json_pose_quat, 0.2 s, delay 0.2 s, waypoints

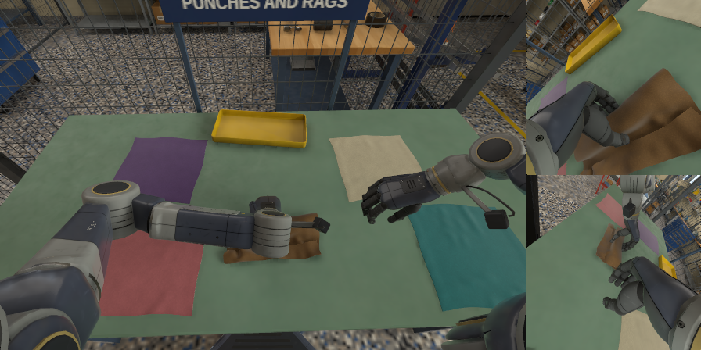R 366 -284 953, 0 2 -100, 5 100 2, 31, tips 15 24 125, 21 70 126, 4 70 125, -13 71 121, -27 72 110. L 394 -25 867, 2 1 -100, -100 -5 -2, 51, tips 16 1 124, 21 -66 126, 4 -64 126, -13 -61 123, -28 -90 109. Base. Head 0 52. Camera 108 -2 1453, 61 0 -79, 0 -100 0
{"right": {"position": [0.366, -0.284, 0.953], "rotation": [0.001, -0.024, -1.000, -0.011], "gripper": 0.031, "thumb": [0.015, 0.024, 0.125], "index": [0.021, 0.070, 0.126], "middle": [0.004, 0.070, 0.125], "ring": [-0.013, 0.071, 0.121], "little": [-0.027, 0.072, 0.110]}, "left": {"position": [0.394, -0.025, 0.867], "rotation": [0.008, -0.723, 0.691, -0.003], "gripper": 0.051, "thumb": [0.016, 0.001, 0.124], "index": [0.021, -0.066, 0.126], "middle": [0.004, -0.064, 0.126], "ring": [-0.013, -0.061, 0.123], "little": [-0.028, -0.090, 0.109]}, "base": [0.000, 0.000, 0.000], "head": [-0.001, 0.909]}

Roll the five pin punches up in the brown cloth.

{"right": {"position": [0.366, -0.284, 0.952], "gripper": 0.030, "thumb": [0.015, 0.023, 0.125]}, "left": {"position": [0.393, -0.024, 0.865], "rotation": [0.010, -0.723, 0.691, -0.007], "gripper": 0.035, "thumb": [0.016, -0.032, 0.122], "index": [0.021, -0.050, 0.121], "middle": [0.004, -0.055, 0.123], "ring": [-0.012, -0.055, 0.121], "little": [-0.028, -0.089, 0.109]}}
